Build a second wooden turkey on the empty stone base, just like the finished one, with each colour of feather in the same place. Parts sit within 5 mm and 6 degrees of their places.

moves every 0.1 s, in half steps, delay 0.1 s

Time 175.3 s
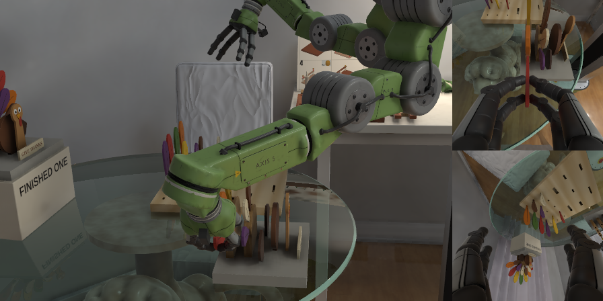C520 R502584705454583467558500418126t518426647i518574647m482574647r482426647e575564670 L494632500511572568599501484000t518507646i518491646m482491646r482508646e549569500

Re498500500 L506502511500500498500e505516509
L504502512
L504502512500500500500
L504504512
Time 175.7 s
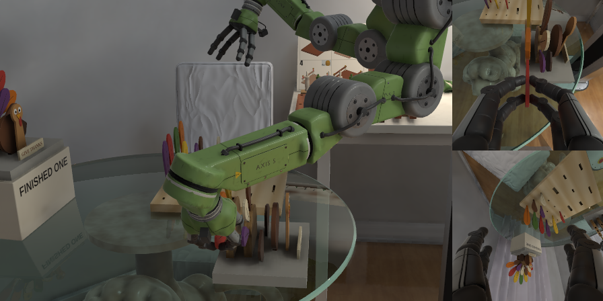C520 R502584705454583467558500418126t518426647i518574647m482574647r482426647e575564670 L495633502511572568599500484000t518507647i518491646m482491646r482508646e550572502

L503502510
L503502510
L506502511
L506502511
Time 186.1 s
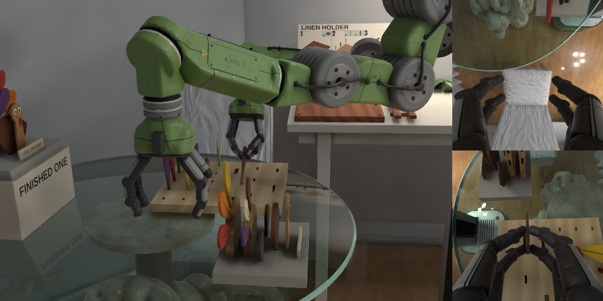C520 R510631616491588453401499516000t518492647i518508647m482508646r482492646e593576631 L476602471500600500599500485079t518548647i518453647m482453647r482547647e543559505

R528516408461500507500
R519520411467500506500
R510522420478500503500
R502518435488500502500
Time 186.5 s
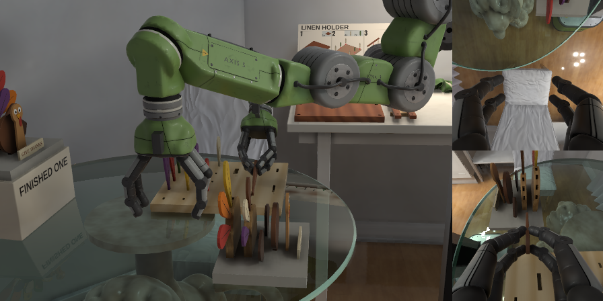C520 R517634593488569429401499516000t518492647i518508647m482508646r482492646e600580629 L476602471500600500599500485079t518548647i518453647m482453647r482547647e543559505

R498516452
R498510472
R501504490
hold
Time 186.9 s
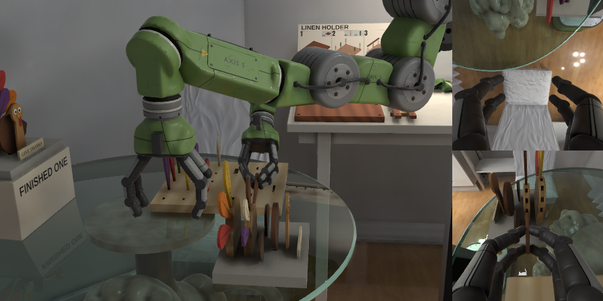C520 R516637582488566426401499516000t518492647i518508647m482508646r482492646e600582628 L476602471500600500599500485079t518548647i518453647m482453647r482547647e543559505

hold
hold
R502500498498502500500
R501502494498502502500
R503502492
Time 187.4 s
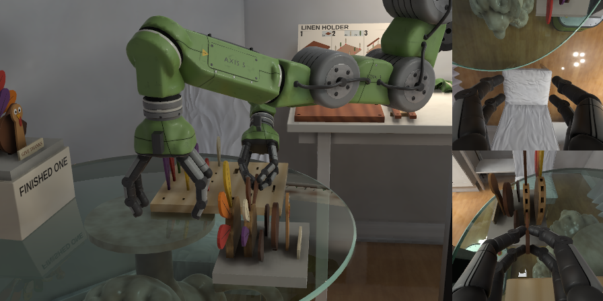C520 R516638582487565425401499517000t518492647i518508647m482508646r482492646e600582628 L476602471500600500599500485079t518548647i518453647m482453647r482547647e543559505

R501502492498500502500
R501504490
R501504490
R501502492
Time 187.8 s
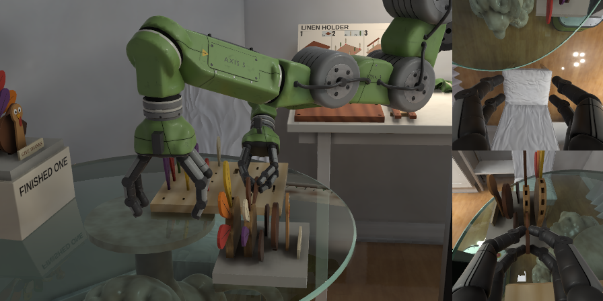C520 R516639580486564425401498517000t518492647i518508647m482508646r482492646e601583628 L476602471500600500599500485079t518548647i518453647m482453647r482547647e543559505

R501502492
R501502490
R501502490
R499502492
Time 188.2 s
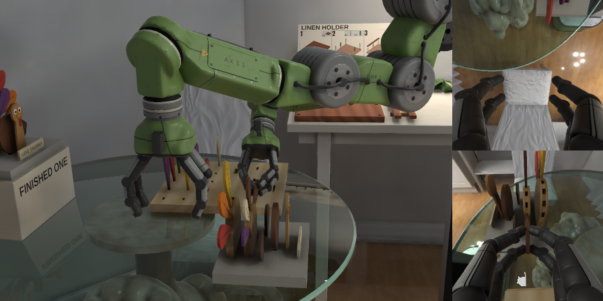C520 R516639577486564425401498517000t518492647i518508647m482508646r482492646e600583628 L476602471500600500599500485079t518548647i518453647m482453647r482547647e543559505

R499502492
R501502492
R501504490
R501504490
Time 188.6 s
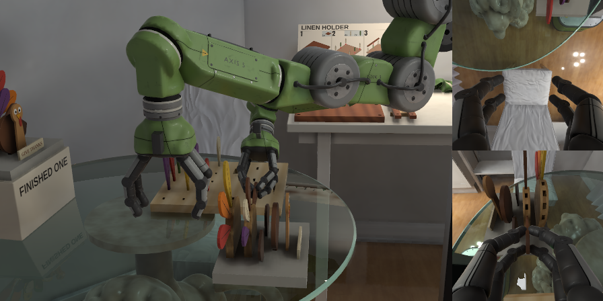C520 R515640575486564425401498517000t518492647i518508647m482508646r482492646e600584628 L476602471500600500599500485079t518548647i518453647m482453647r482547647e543559505

R501502492
R501502494
R502500498
hold
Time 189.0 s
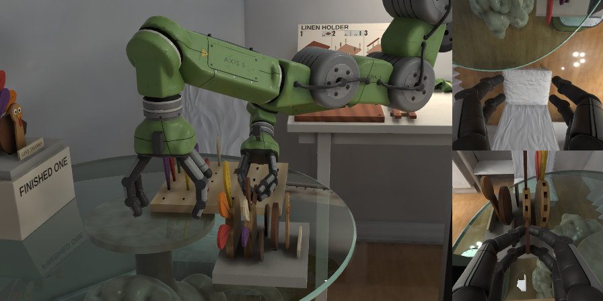C520 R515641573486564425401498517000t518492647i518508647m482508646r482492646e599584627 L476602471500600500599500485079t518548647i518453647m482453647r482547647e543559505

hold
Rt500511495i500484493m500486494r500514494
R502498502t500504498i500494498m500495498r500505498
Rt500499500i500501500m500501500r500499500
Rt500499500m500501500r500499500
Rt500498500i500502500m500501500r500498500
Rt500498500i500502500m500502500r500498500
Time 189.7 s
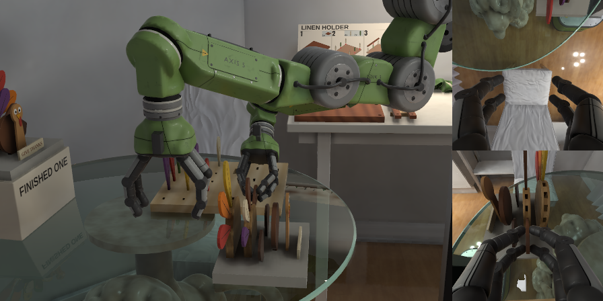C520 R515641573486564425401498517004t518490647i518510647m482510646r482490646e599584627 L476602471500600500599500485079t518548647i518453647m482453647r482547647e543559505

Rt500494500i500506500m500506500r500494500
R503498504t500494499i500507499m500507500r500493500
R505494520i500505499m500505500r500496500
R507486537r500498500
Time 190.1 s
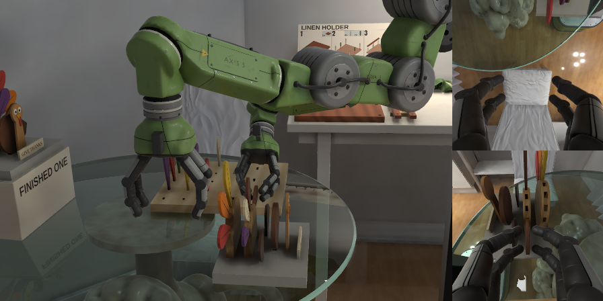C520 R515641574486564425401498517016t518484647i518516647m482516646r482484646e599584627 L476602471500600500599500485079t518548647i518453647m482453647r482547647e543559505

R511478555t500499500
R513474569502500500500e513498504
R507472586512500498500e504498503
R500472595522500495500e493500505 Le498498500
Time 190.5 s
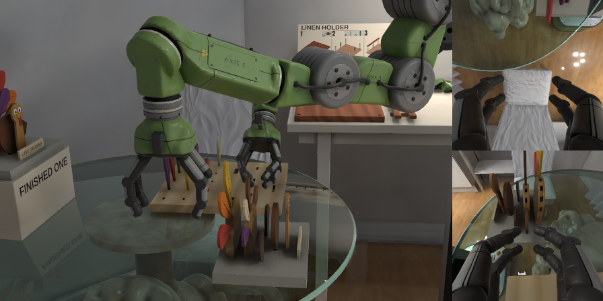C520 R517637586486565426401498517019t518483646i518517646m482517646r482483646e602583628 L477602471500600501599500485079t518548647i518453647m482453647r482547647e543559505

R492474594529500494500
R488480590535498493500
R481482587539498493500
R479486585541500493500
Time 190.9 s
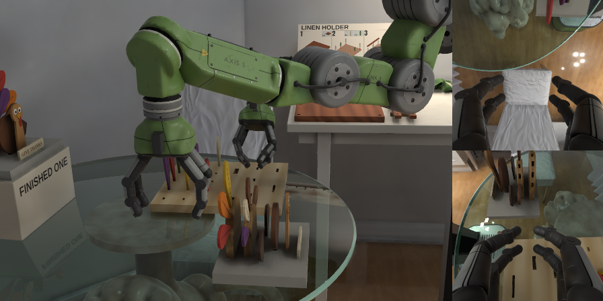C520 R515632606489580442401498516019t518483646i518517646m482517646r482483646e599581629 L476602471500600501599500485079t518548647i518453647m482453647r482547647e543559505

R477488586539500493500
R477486584539500493500
R475488584541500493500
R473490584541500493500
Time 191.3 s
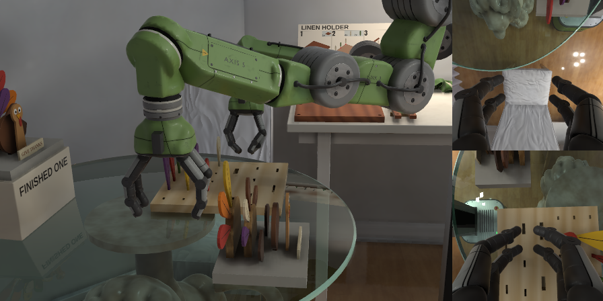C520 R510630624493594466401499516019t518483646i518517646m482517646r482483646e591577631 L476602471500600500599500485079t518548647i518453647m482453647r482547647e543559505

R473492584539500493500
R473492584539500493500
R473492584542500495500
R473492582542500495500
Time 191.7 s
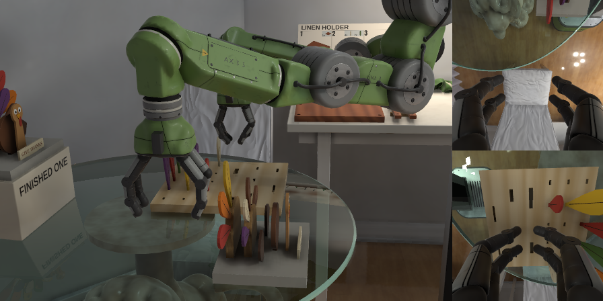C520 R504629643499600494401500515019t518483646i518517646m482517646r482483646e581575633 L476602471500600500599500485079t518548647i518453647m482453647r482547647e543559505

R471494583540500495500
R471496583539500493500
R473500582537500493500
R472502578532498496500
